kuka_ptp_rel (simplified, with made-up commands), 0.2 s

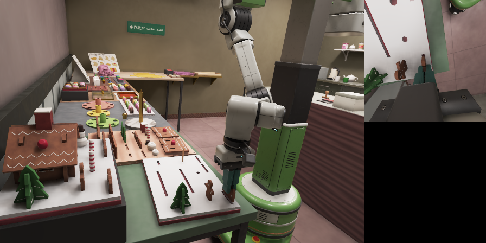R joints -100 32 50 81 -25 -102 144, 570 441 41, 0 0 -100, -100 8 0, 7. Torso joints 597. Base. Camera 927 888 404, -38 -87 -31, -92 38 7

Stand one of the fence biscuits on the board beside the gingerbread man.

PTP_REL {A1 -0.10, A2 -0.12, A3 0.06, A4 -0.01, A5 0.08, A6 0.11, A7 0.07}
GRIP(7.8)
